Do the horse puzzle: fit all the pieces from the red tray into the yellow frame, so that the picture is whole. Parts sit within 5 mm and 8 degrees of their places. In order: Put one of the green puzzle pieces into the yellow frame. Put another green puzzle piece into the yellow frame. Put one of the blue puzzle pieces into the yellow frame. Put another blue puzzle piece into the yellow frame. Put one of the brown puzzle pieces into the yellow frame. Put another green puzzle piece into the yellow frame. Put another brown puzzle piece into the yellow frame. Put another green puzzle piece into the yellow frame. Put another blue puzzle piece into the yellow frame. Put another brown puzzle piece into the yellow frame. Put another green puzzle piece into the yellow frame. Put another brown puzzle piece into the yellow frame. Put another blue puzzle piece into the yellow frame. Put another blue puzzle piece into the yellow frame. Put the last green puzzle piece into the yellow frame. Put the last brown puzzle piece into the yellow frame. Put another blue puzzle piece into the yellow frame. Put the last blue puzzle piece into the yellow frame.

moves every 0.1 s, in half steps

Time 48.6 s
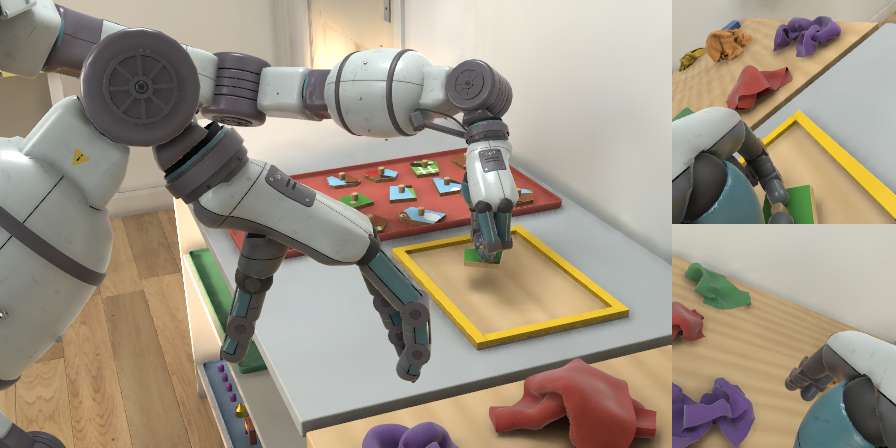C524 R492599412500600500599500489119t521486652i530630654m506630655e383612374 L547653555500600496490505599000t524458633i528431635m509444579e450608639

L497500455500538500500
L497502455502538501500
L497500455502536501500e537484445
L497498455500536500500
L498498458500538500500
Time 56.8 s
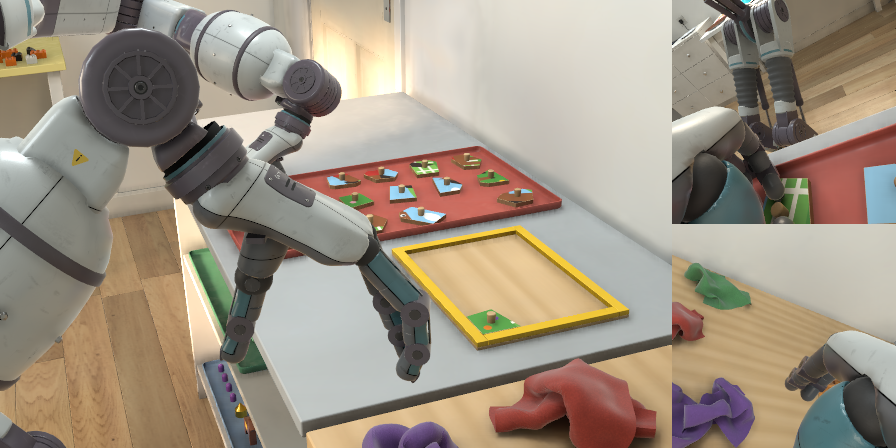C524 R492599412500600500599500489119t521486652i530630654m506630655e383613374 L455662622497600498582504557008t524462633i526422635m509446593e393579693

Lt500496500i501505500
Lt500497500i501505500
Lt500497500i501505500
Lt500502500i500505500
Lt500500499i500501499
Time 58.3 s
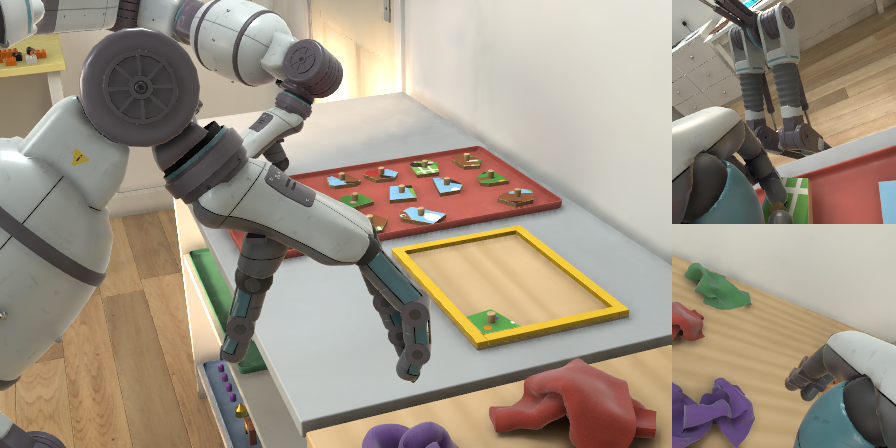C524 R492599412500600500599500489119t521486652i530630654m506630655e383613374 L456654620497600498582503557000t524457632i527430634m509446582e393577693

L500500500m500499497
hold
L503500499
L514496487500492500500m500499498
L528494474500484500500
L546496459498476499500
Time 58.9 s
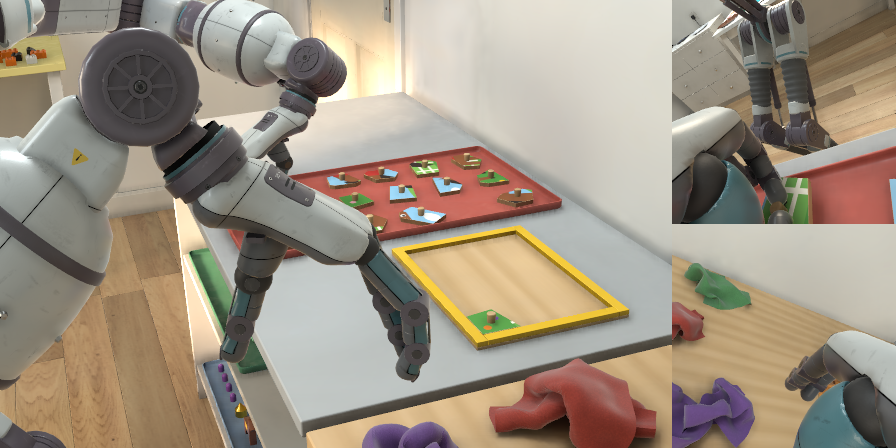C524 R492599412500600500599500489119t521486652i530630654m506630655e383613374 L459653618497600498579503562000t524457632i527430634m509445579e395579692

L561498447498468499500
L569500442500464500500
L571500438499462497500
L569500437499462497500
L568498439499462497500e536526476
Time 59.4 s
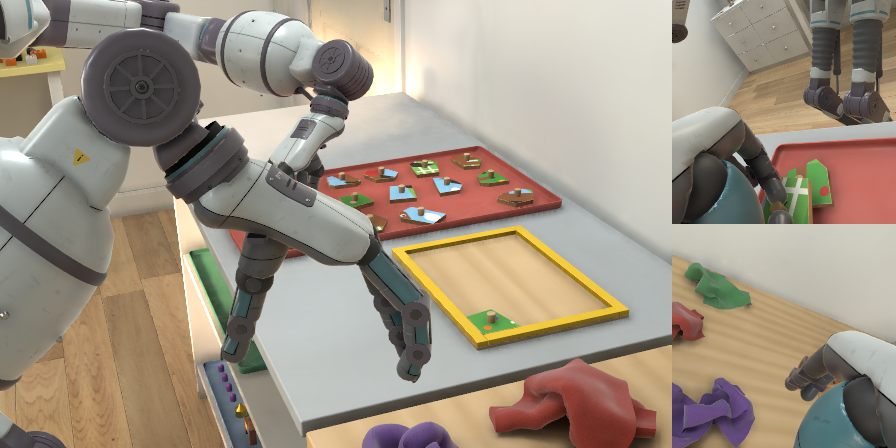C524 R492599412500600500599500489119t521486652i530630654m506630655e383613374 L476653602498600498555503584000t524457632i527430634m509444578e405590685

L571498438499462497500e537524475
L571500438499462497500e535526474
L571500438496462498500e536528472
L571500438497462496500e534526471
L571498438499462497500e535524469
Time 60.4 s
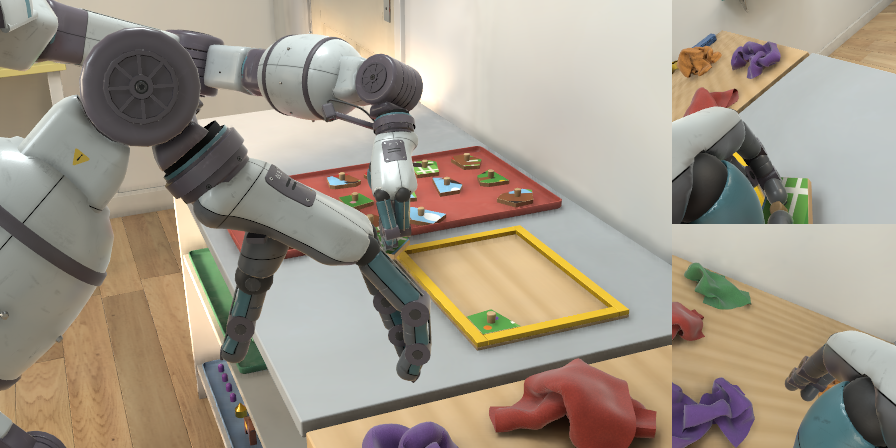C524 R492599412500600500599500489119t521486652i530630654m506630655e383613374 L514653569500600496487504599000t524457632i527430634m509444578e427603667

L571500438499462497500
L571500438500462496500
L569500437500462496500
L571498438499462497500e543508451
L571498438499462497500
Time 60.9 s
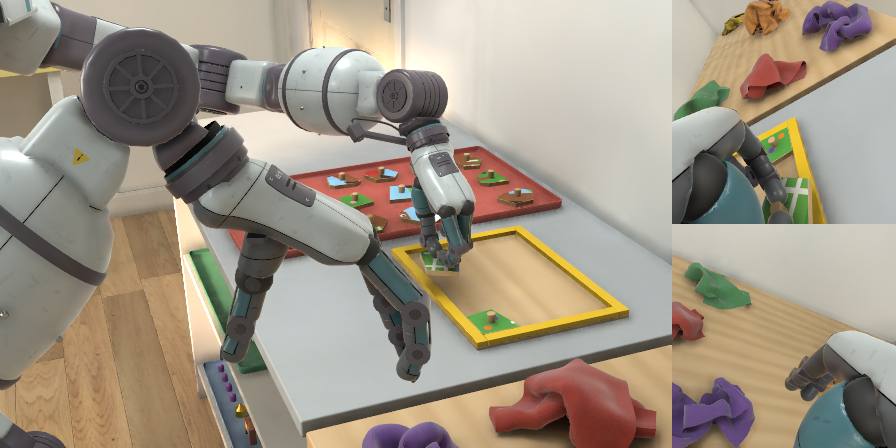C524 R492599412500600500599500489119t521486652i530630654m506630655e383613374 L533653552501600496454504588000t524457632i527430635m509444578e439608654

L571500438500462496500
L569502437500462496500
L568500439499462497500
L563508443499464497500
L554518452500470496500
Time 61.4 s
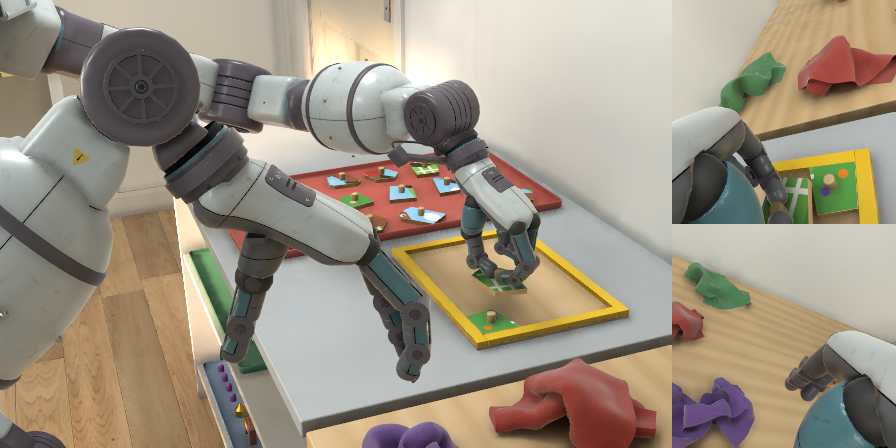C524 R492599412500600500599500489119t521486652i530630654m506630655e383612374 L551653536502600496426504567000t524457632i527430634m509444578e451611636

L535526469502480496500
L517530486502490496500
L505520496
L502508501
hold
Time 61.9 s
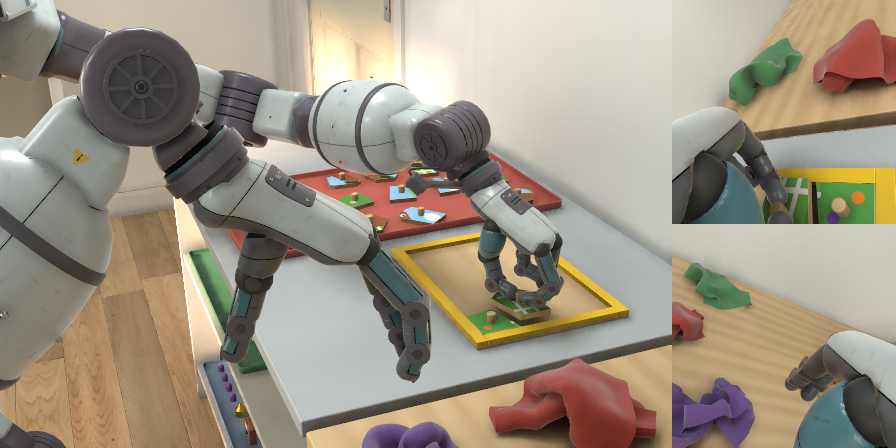C524 R492599412500600500599500489119t521486652i530630654m506630655e383613374 L556659531504600497420505560000t524457632i527430634m509444578e453614629

hold
L500502500
L500506500502498501500
L500510500
L501510498
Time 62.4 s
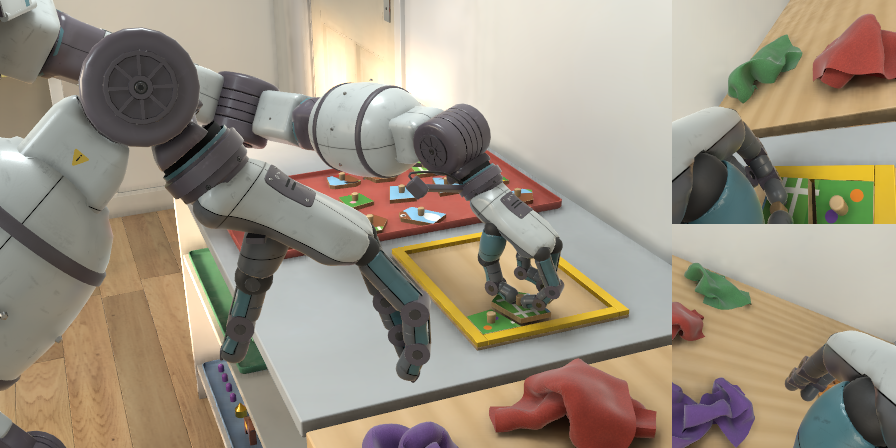C524 R492599412500600500599500489119t521486652i530630654m506630655e383613374 L556660531503600498420504559000t524457632i527430634m509444578e453614629

L499512497
L499510497
L497508496
L496504495
L497502496
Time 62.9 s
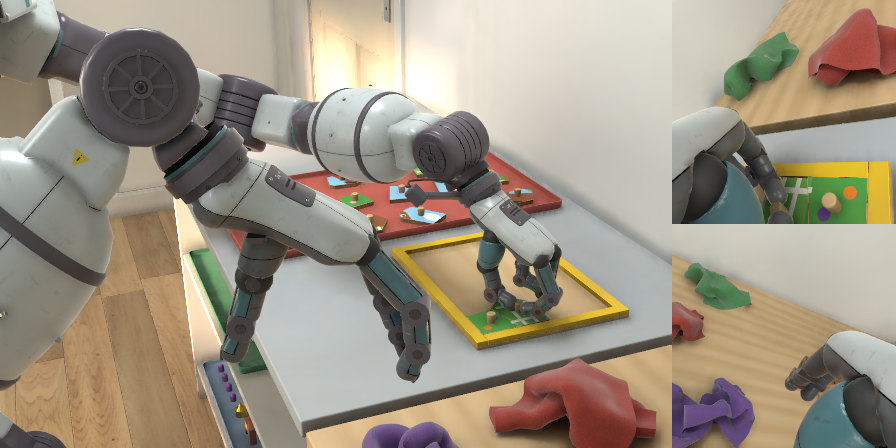C524 R492599412500600500599500489119t521486652i530630654m506630655e383613374 L556662530504600498420504559000t524457632i527430635m509444578e452616628

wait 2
Lt501496498i501504498
Lt501500500i500501500
Lt500501500i500499500
hold
L498496499t500501500i500499500
L500490500i500499500
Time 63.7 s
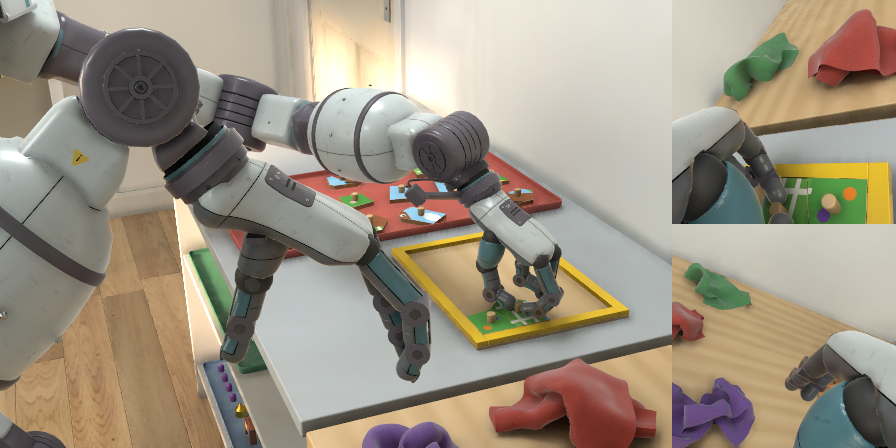C524 R492599412500600500599500489119t521486652i530630654m506630655e383613374 L555662530503600498420504560002t524459633i527428635m509444578e452616628

L500482500t500505500i499495499m500500501e504486505
L499474502t500507501i499492500m500501507
L491466511t500504500i499494500m500502509
L477464526t500501500m500502509
L458470548500502500500m500500507
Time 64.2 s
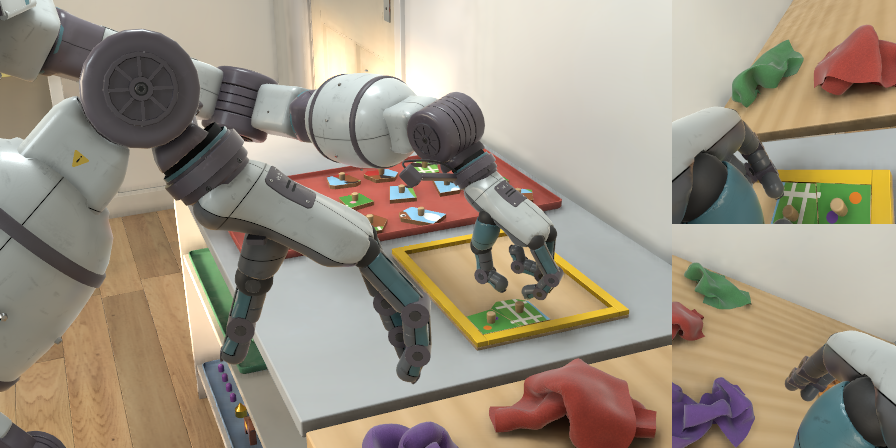C524 R492599412500600500599500489119t521486652i530630654m506630655e383612374 L553655533504600498420504559010t524464633i526421635m509447587e452612632

L440484567499504502500m500499505
L429496579499504502500m500499504
L425500582499504502500t501499500
L423502581499506502500e434478591
L423502581501506503500e433470589
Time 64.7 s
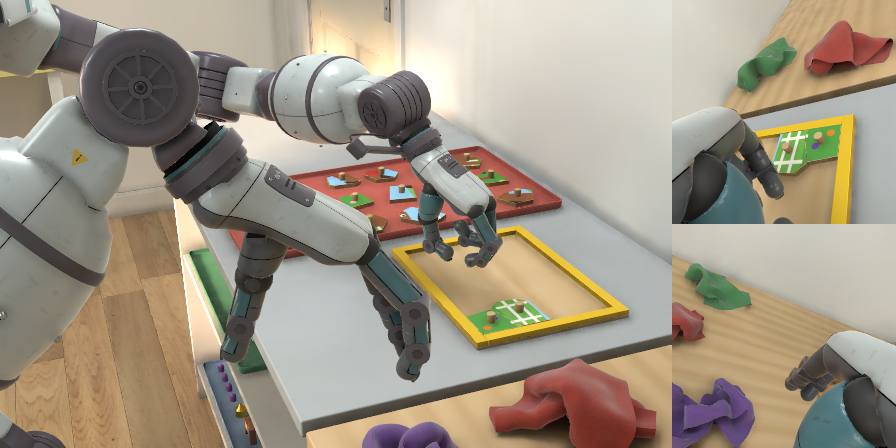C524 R492599412500600500599500489119t521486652i530630654m506630655e383613374 L535652553504600497422505562009t524463633i526421635m509446593e436609655

L425502582501504503500e429468584
L425502582501504503500e424464579
L424502584499504502500e424454577
L425500582499504502500
L425502582501506503500
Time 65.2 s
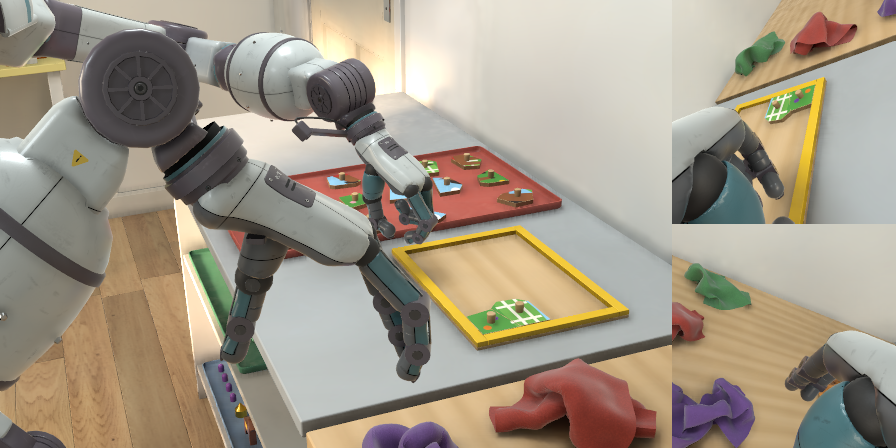C524 R492599412500600500599500489119t521486652i530630654m506630655e383613374 L517653573504600498424505565009t524463633i526421635m509446593e415598677

L425502582
L424502584498504504500
L424500584499504502500
L425500582499506502500
L425502582
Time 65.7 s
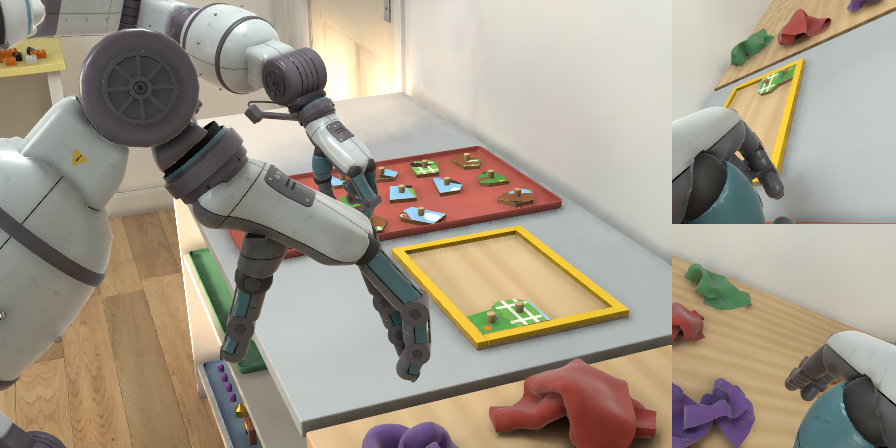C524 R492599412500600500599500489119t521486652i530630654m506630655e383613374 L494652597504600497427504568009t524463633i526421635m509446593e393577693

L427502583501504503500
L425500582501504503500
L424500584499504502500
L424502584499504502500
L426502585501504503500e436404499
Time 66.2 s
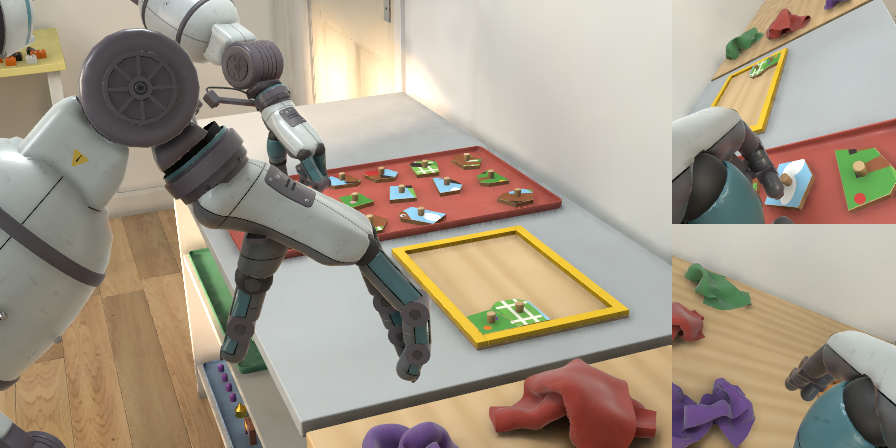C524 R492599412500600500599500489119t521486652i530630654m506630655e383613374 L474652619503600497430504571009t524463633i526421635m509446593e373547698

L427502583501504503500
L427500583499506502500
L428502581
L435502572501504503500
L444504560
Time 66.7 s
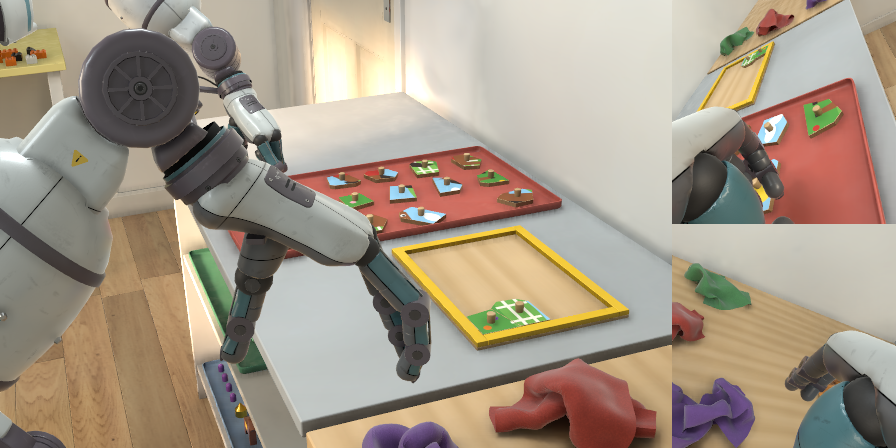C524 R492599412500600500599500489119t521486652i530630654m506630655e383613374 L455653640503600497433504574009t524463633i526421635m509446593e355531696

L459506546
L473508533500502500500
L486506517
hold
hold
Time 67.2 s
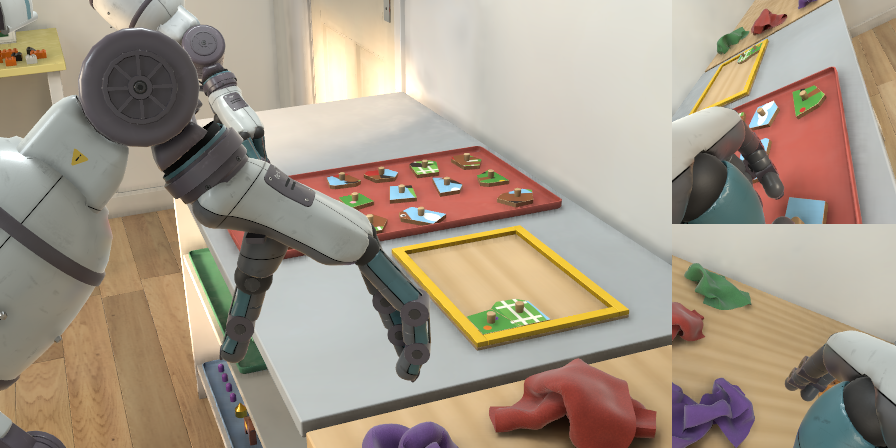C524 R492599412500600500599500489119t521486652i530630654m506630655e383613374 L448654647503600497434504575009t524463633i526421635m509446593e347531696

hold
L500514500501500503500
L499528502
L500536500
L500532500
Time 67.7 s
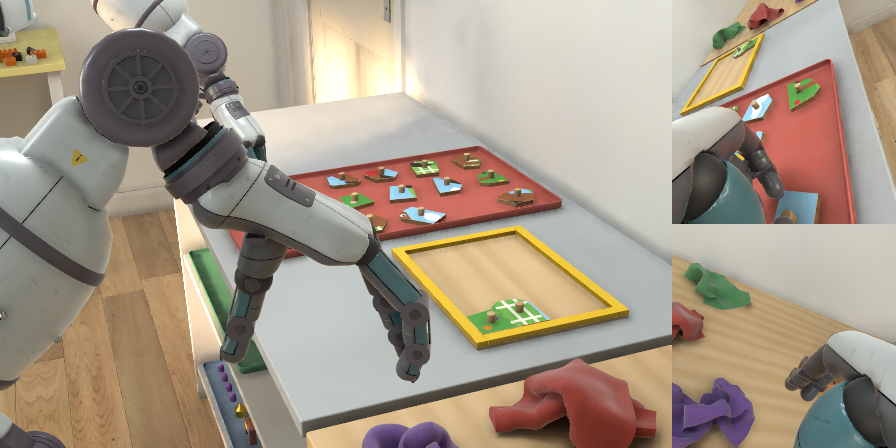C524 R492599412500600500599500489119t521486652i530630654m506630655e383612374 L448659647501600497434503575009t524463633i526421635m509446593e350533697

L500524500
L500518500
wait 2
Li500500501
L500502500
hold
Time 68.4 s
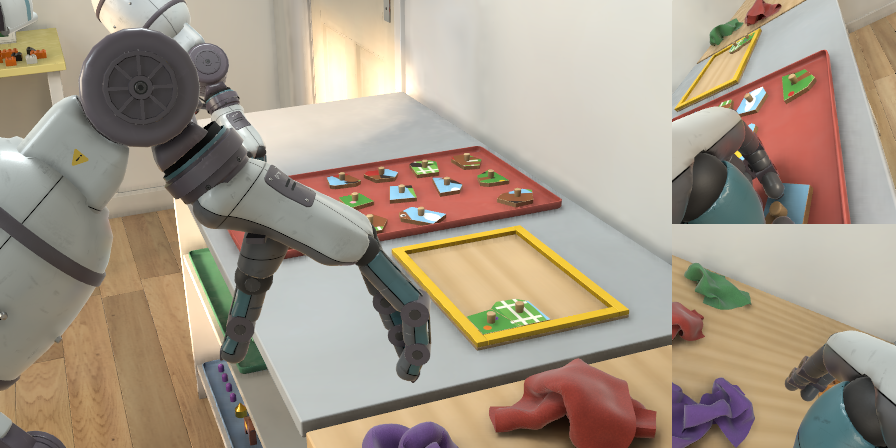C524 R492599412500600500599500489119t521486652i530630654m506630655e383612374 L448663647501600497434503575009t524462633i526421635m509446593e352535697

hold
Lt499498501i500503501
L499502502500498500500t500496500i501504500
Li501505500
Lt500496500i500505500
Li500504500
Li500504500
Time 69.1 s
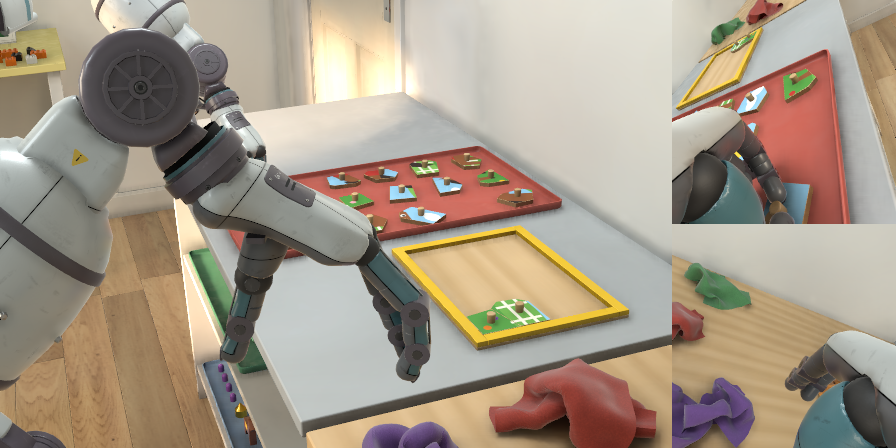C524 R492599412500600500599500489119t521486652i530630654m506630655e383612374 L448663647501600497433503574000t524458633i527428635m509446593e352535697

Lt500501500i500501500
L500502500t501497498i501504498m500500498
Lt501493496i501506496m500501496
L500500500t501492496i501507496
L500492500t501494498i501505498m500500496
L500484500t500497500i500503500m500500496
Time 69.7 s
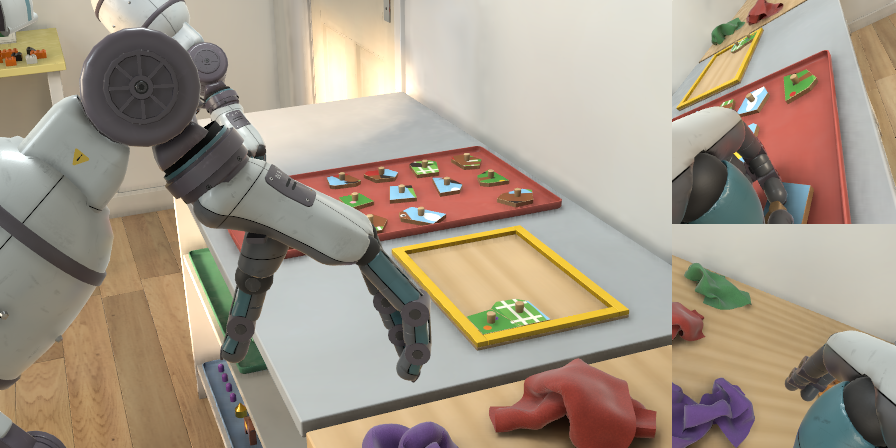C524 R492599412500600500599500489119t521486652i530630654m506630655e383612374 L448662647501600497433503574000t524456632i527429634m509446588e352535697

L500476500m500500496
L501470498m500500496
L505466496t501496498i501505498m500500496
L508470493
L506482494m500500496
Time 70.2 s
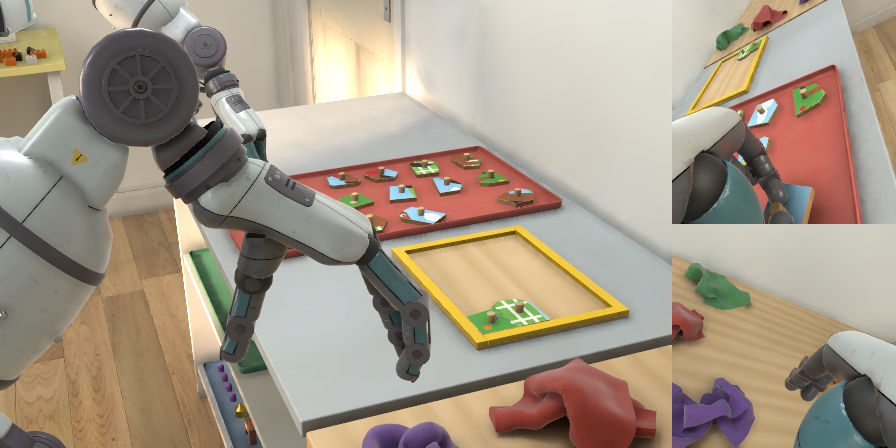C524 R492599412500600500599500489119t521486652i530630654m506630655e383612374 L449654647502600498433503574000t524457633i527429635m509446582e349531696

hold
L500500500
Lm500498499
L503500499
L514496487
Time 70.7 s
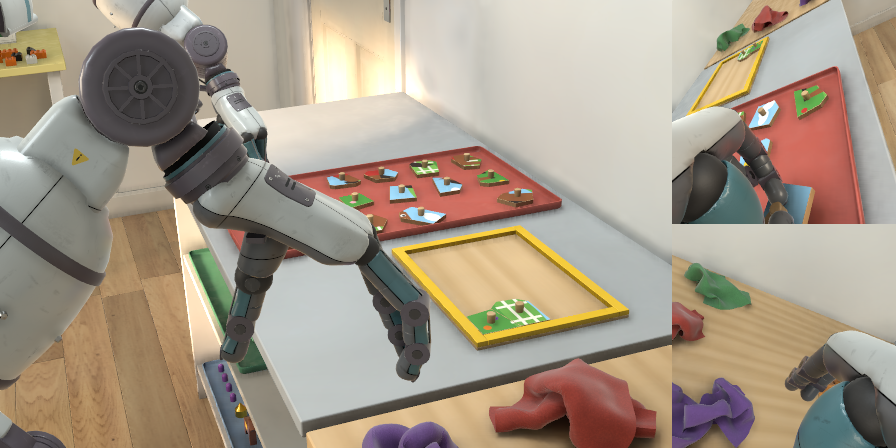C524 R492599412500600500599500489119t521486652i530630654m506630655e383612374 L450654646501600497433503574000t524457633i527430635m509444579e349531696

L529492473500498500500
L547494455
L561498442498496499500
L572500432498494499500
L577500426t501495498
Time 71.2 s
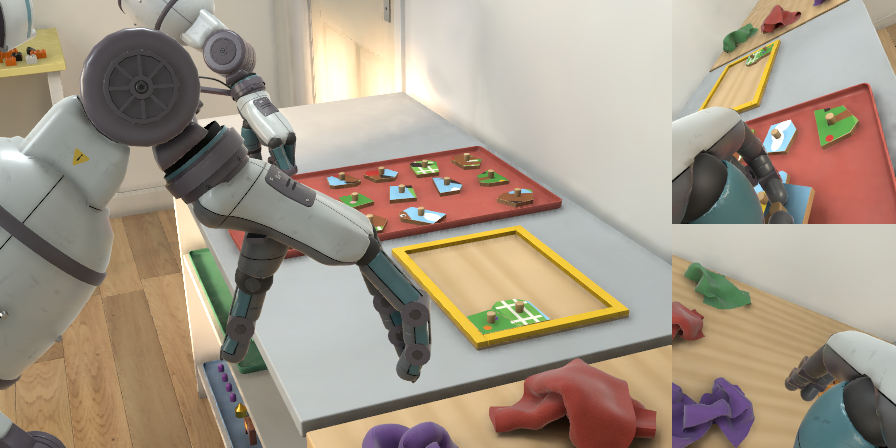C524 R492599412500600500599500489119t521486652i530630654m506630655e383612374 L465653632501600497430503572000t524457633i527430635m509444579e363534697

L578498424501496498500t501494498i501505498
L580498425499494497500t501493498i501506497
L580498425499494497500t501492497i501507496
L578500424499494497500t501492497i501508496
L579500427501494498500t502491496i502509495
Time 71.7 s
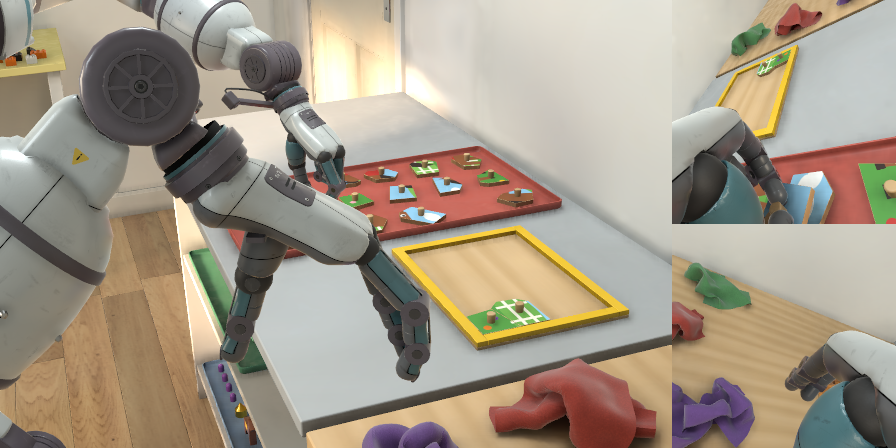C524 R492599412500600500599500489119t521486652i530630654m506630655e383612374 L486653612502600497427504568000t524456633i527430635m509444579e380559698

L580498425501494498500
L580498425501494498500
L578500424499494497500e578600458
L578500424499494497500e582588451
L578500424501496498500
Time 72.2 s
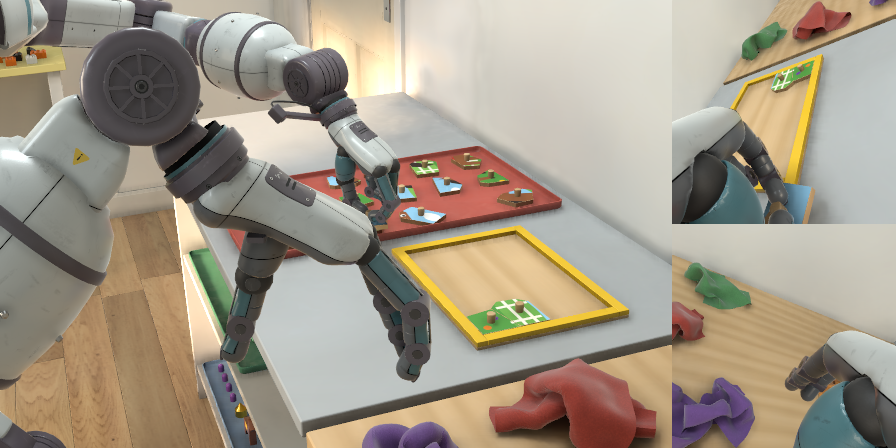C524 R492599412500600500599500489119t521486652i530630654m506630655e383612374 L505653593502600497424504565000t524456633i528430635m509444579e400588688

L578500424501496498500
L578500424501494498500
L578500424501494498500
L578500424501496498500
L578500424501496498500
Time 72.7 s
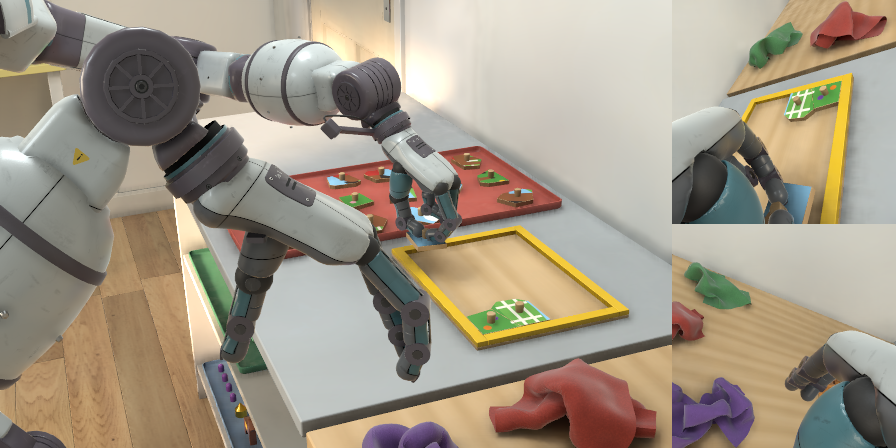C524 R492599412500600500599500489119t521486652i530630654m506630655e383612374 L529653571502600497420504560000t524456633i528430635m509444579e422606669

L578500424501496498500e577528422
L578502424502496496500e573520421
L577500426502496496500
L577500426499494497500
L578500424499494497500
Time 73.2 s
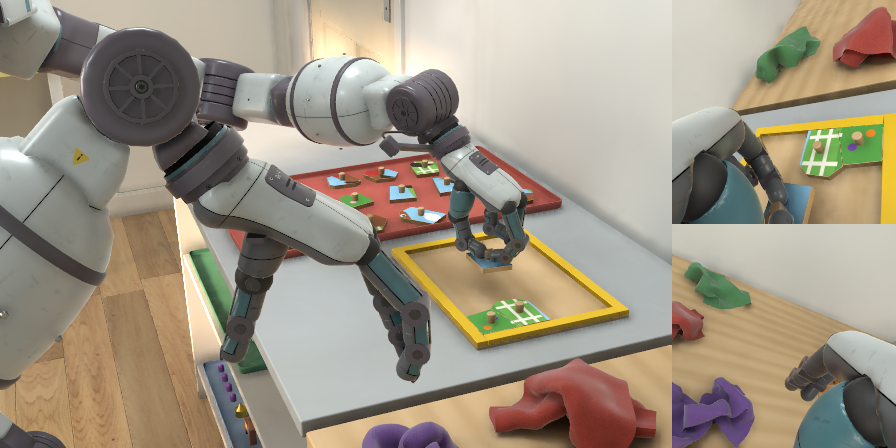C524 R492599412500600500599500489119t521486652i530630654m506630655e383612374 L550653551503600496417504556000t524456633i528430635m509444579e442612647

L578502424502496496500
L576502428502496496500
L566508438
L552516451501498498500
L533526470501498498500e519500461
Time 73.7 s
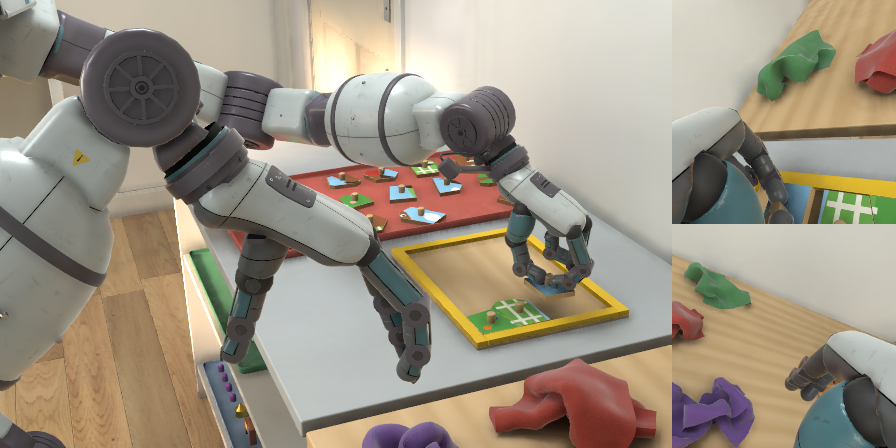C524 R492599412500600500599500489119t521486652i530630654m506630655e383612374 L567654535503600497416504554000t524456633i528430635m509444579e456613624

L517530486e505504482
L505522498e497506496
Lt502493497i501508496m500500499e496502503
Lt501496499i500505498
Lt501497499i500504498
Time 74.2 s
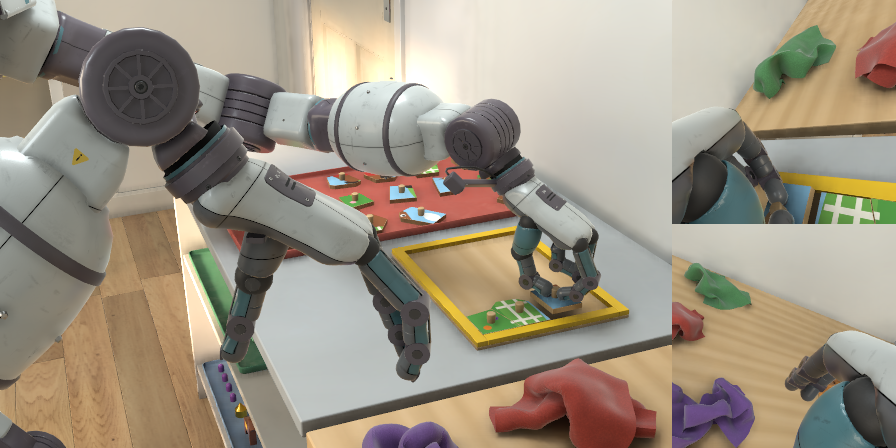C524 R492599412500600500599500489119t521486652i530630654m506630655e383612374 L569658534504600497415505553000t525456633i527430635m509444578e457614621

hold
L500504500
L500508500
L500512500502502501500
L500512500
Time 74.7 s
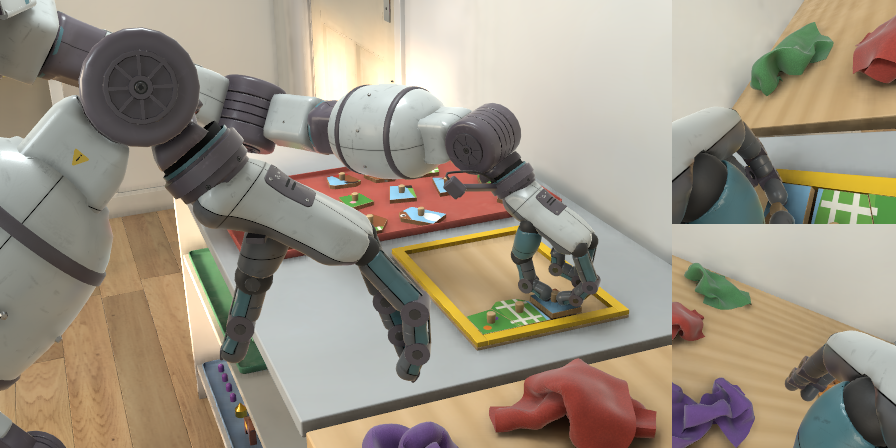C524 R492599412500600500599500489119t521486652i530630654m506630655e383613374 L569660534504600498416504554000t525457633i527430635m509444578e457614621

L499510497500500500500
L497510496
L497508496
L498504495
Lt501495499
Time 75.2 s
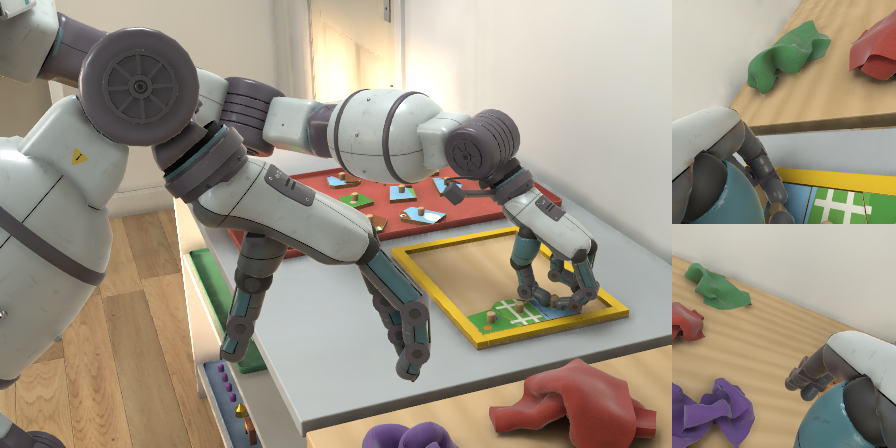C524 R492599412500600500599500489119t521486652i530630654m506630655e383612374 L568662533504600498416504554000t524457633i527430635m509444578e456615620

Lt501494498i501505497
Lt501493498i501506497
Lt502492497i502507496
Lt501494498i501506497
Lt500498499i500502499
Lt500501500i499500500
Li500499500
Lt500501500i500499500
L500498500t500501500i500498500
L500492500t500504500i499497500
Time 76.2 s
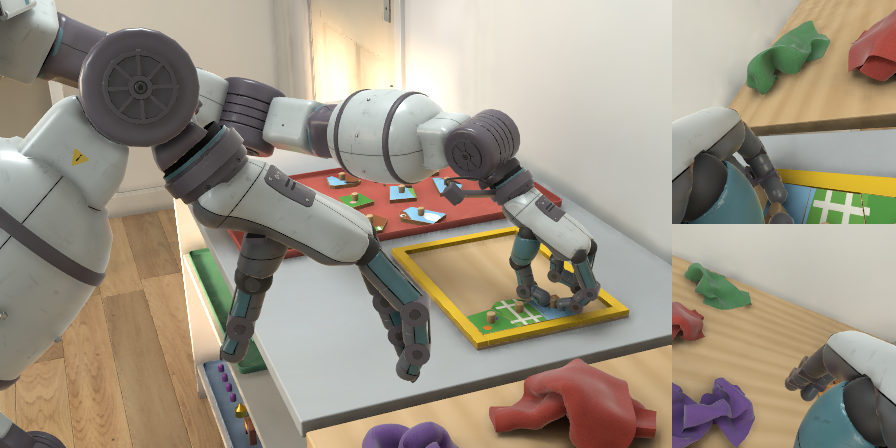C524 R492599412500600500599500489119t521486652i530630654m506630655e383613374 L568662532504600498416504554002t524459633i527427635m509444578e456615620

L500482500t501507501i499492500m500501504
L499472502500498500500t500506500m500502508
L493464512500494500500t500502500i499496500m500502509
L486462529500488500500t500499500i500499500m500501509
L475472557500480500500m500499507
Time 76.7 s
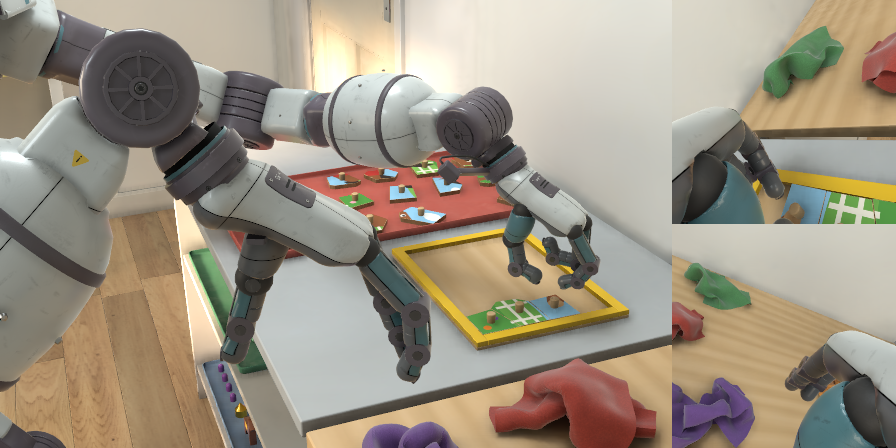C524 R492599412500600500599500489119t521486652i530630654m506630655e383613374 L566654537504600498412505548009t524463633i526421635m509447589e456613624

L463486580499470502500e464502569
L456496592499464502500e456504576
L455498594499464502500e451504571
L455500594502464501500e450504566
L454500596502462501500m500500501e451500564
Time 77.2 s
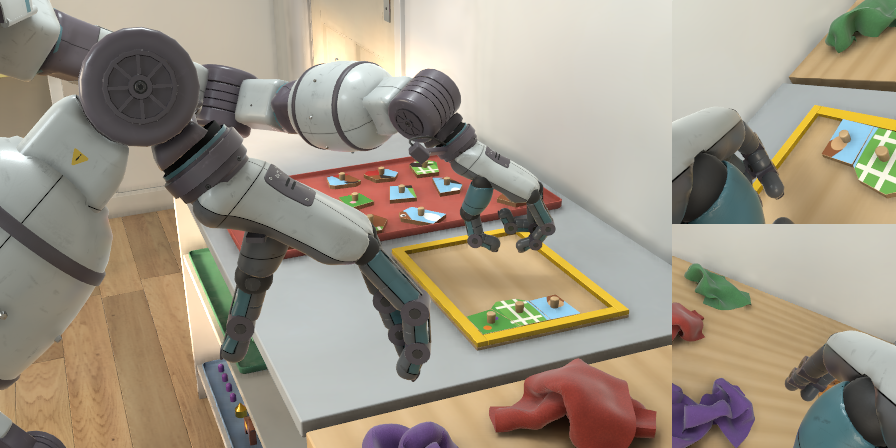C524 R492599412500600500599500489119t521486652i530630654m506630655e383612374 L556652559505600499402505520010t524463633i526421635m509445592e444614643

L454504596501462503500
L456500597501464503500
L456500597501464503500
L456500597501462503500
L454502596501462503500e454486550
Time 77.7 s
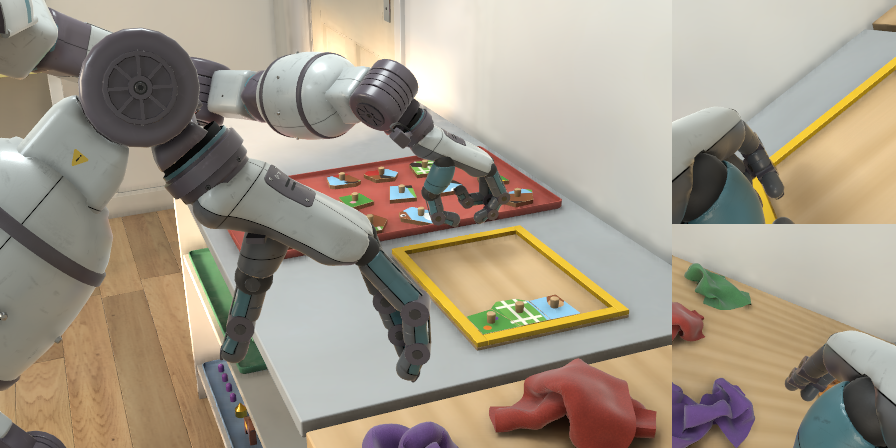C524 R492599412500600500599500489119t521486652i530630654m506630655e383613374 L542652588504600499402504482009t524463633i526421635m509445593e430614659

L455502594502464501500e454480550
L455500594502464501500
L456500592501464503500
L461502583501466503500
L468504571501472503500
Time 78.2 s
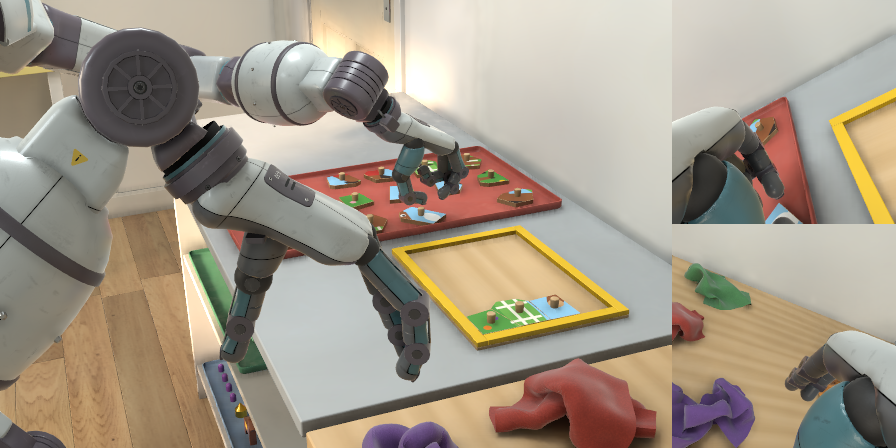C524 R492599412500600500599500489119t521486652i530630654m506630655e383613374 L531652612504600501413503451009t524463633i526421635m509445593e417609671

L475506554501480503500
L484508537501486503500
L492506518502492501500e496492507
L497504505
L500500500502500501500
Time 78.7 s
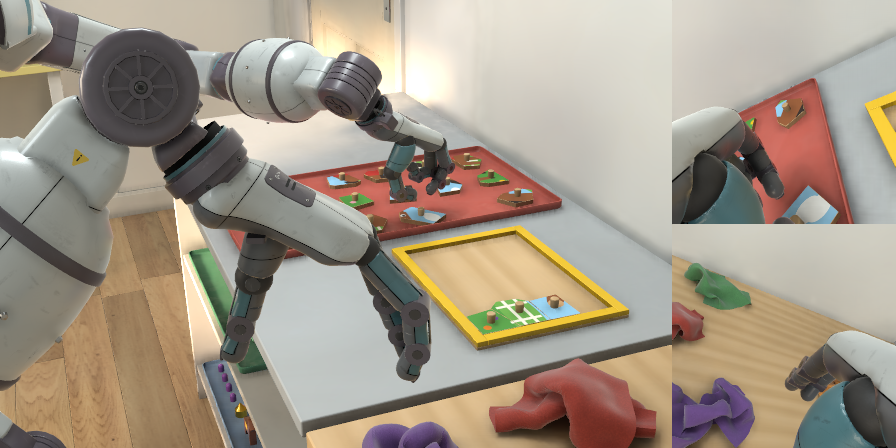C524 R492599412500600500599500489119t521486652i530630654m506630655e383613374 L528654618503600501417503444009t524463633i526421635m509445593e413607675

hold
L500502500
L500514500
L500528500
L500534500
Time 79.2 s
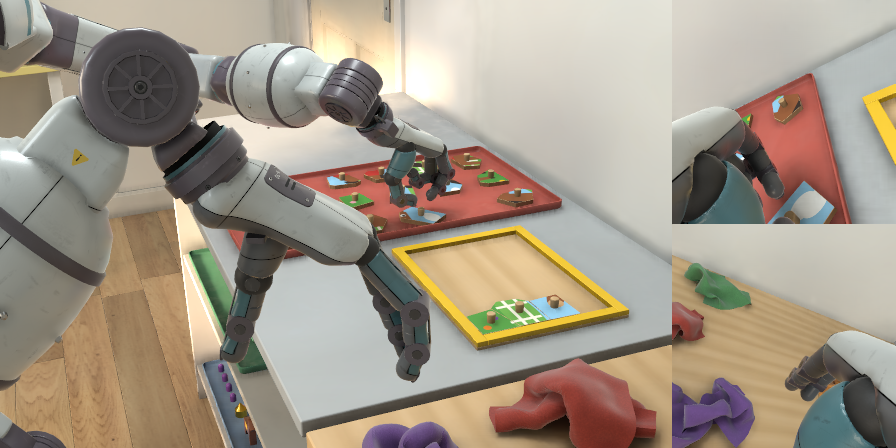C524 R492599412500600500599500489119t521486652i530630654m506630655e383613374 L528657618502600502417503444009t524463633i526421635m509445593e413608674

L500532500
L500526500
L500520500
hold
hold
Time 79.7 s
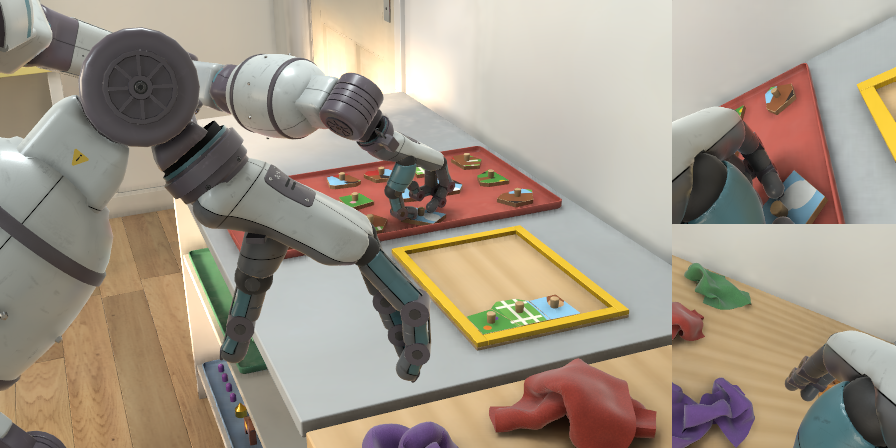C524 R492599412500600500599500489119t521486652i530630654m506630655e383613374 L528663618502600501417503444009t524463633i526421635m509445593e412610674

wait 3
L500502500t500497500i500503500
Lt500496500i500504500
Li501504500
Lt500497500i501504500
Lt500498500i501504500
Lt500498500i500504500
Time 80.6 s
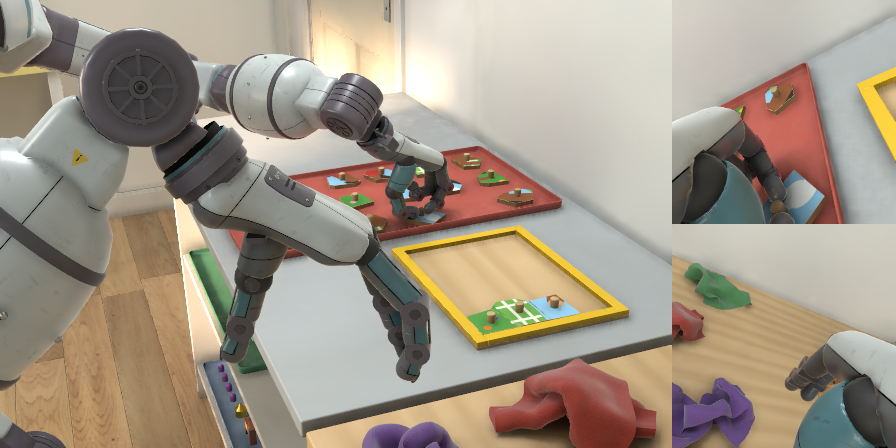C524 R492599412500600500599500489119t521486652i530630654m506630655e383613374 L528663618502600502417503444002t524458633i527426635m509445593e412610674

Lt500497500i500504500
Lt500501500i499500500
Lt500498499i500502499m500500499
Lt501494497i501506497m500501496
L500494500t501491496i502508496
L500486500m500500496
L500474500t501491496i501508496m500500496
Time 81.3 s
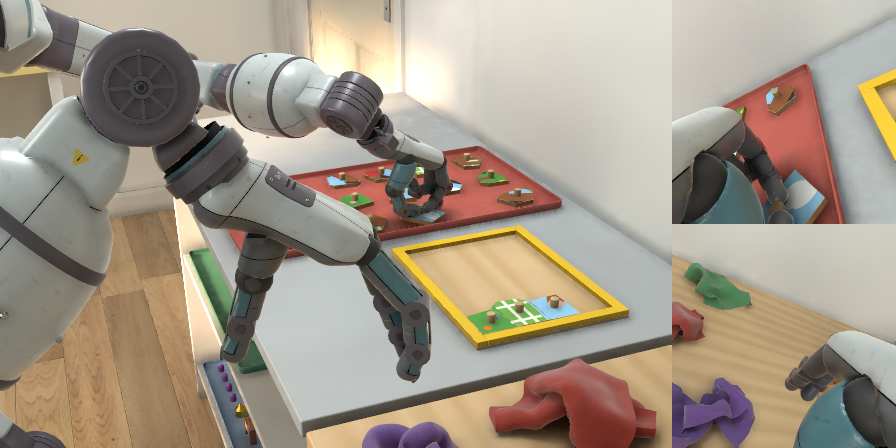C524 R492599412500600500599500489119t521486652i530630654m506630655e383613374 L528661618502600502417503444000t524456632i528429634m509446589e412610674

L500468500t501492497m500500496
L505466496m500500496
L508468490m500500496
L505482491
Lm500500496
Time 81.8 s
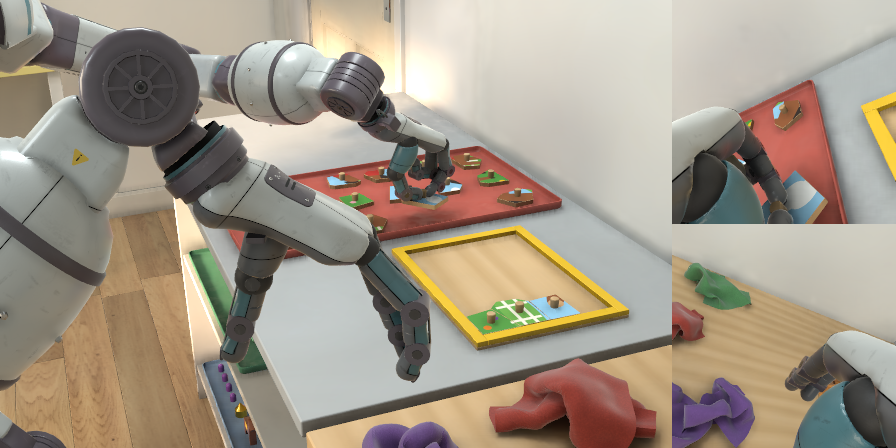C524 R492599412500600500599500489119t521486652i530630654m506630655e383613374 L529654617503600502417503444000t524456632i527429634m509446583e414609673

L499500502
Le501492503
Lm500499498
hold
L502500496
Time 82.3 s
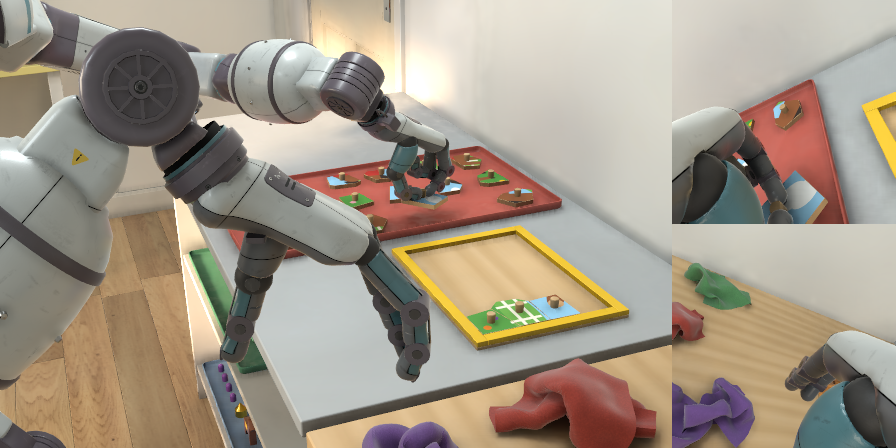C524 R492599412500600500599500489119t521486652i530630654m506630655e383612374 L529654617502600502417503444000t524456632i527429634m509445579e414608674

L510494485500502500500
L520490468501506503500
L533494448501512503500
L545498431501516503500
L554500418503520504500
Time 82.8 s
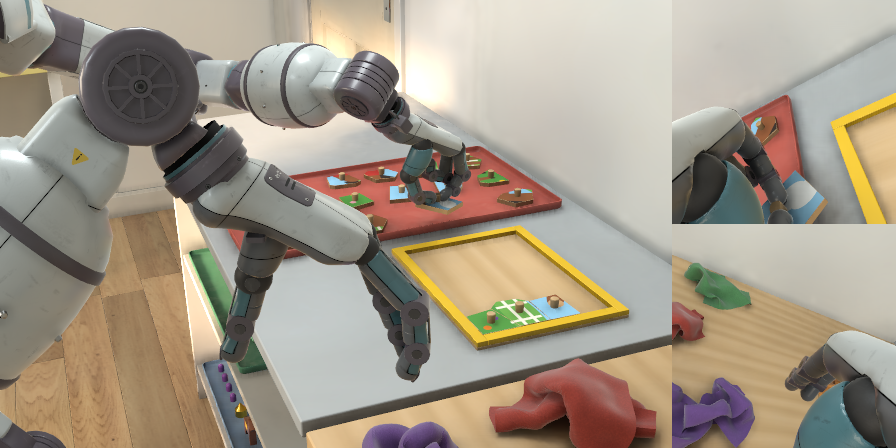C524 R492599412500600500599500489119t521486652i530630654m506630655e383612374 L534652609501600502414502449000t524456632i527429634m509445579e422612666

L558500411504520502500e564516437
L557500408502520501500e563510436
L556500410501520503500e561508435
L558500411501522503500
L559500409499522502500
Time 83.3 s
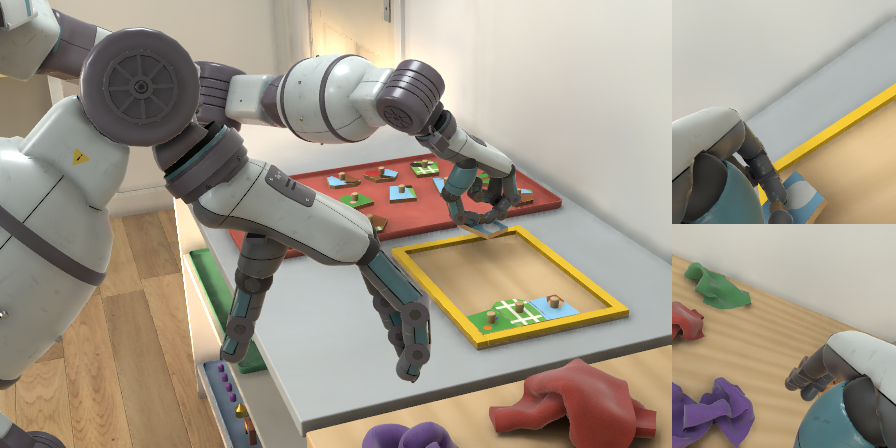C524 R492599412500600500599500489119t521486652i530630654m506630655e383613374 L551653583498600504405499469000t524456632i527429634m509445579e440615648

L559498409499520502500
L557500408501520503500
L557500408501522503500e550490425
L558500411499522502500e550484425
L557500413499520502500e546484420
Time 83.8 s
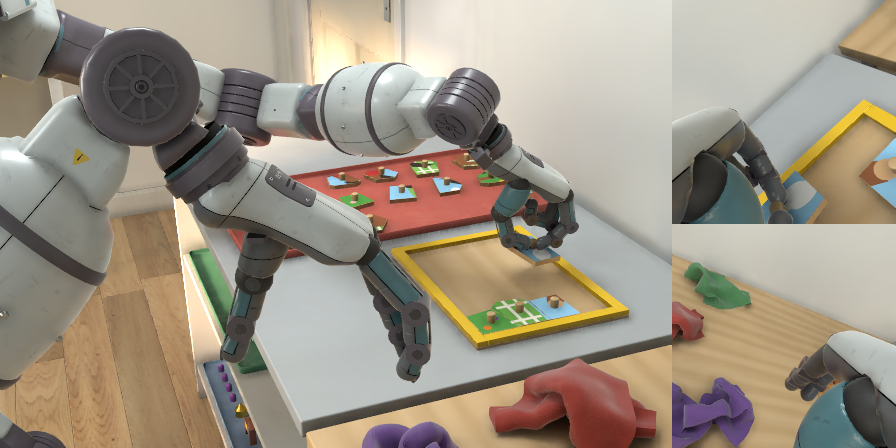C524 R492599412500600500599500489119t521486652i530630654m506630655e383612374 L567652558494600505401495488000t524456632i527429634m509445579e455613626

L556502415499520502500e543484418
L549508424500518500500e536484426
L540514440500514500500
L526522462498508499500
L513528480498504499500
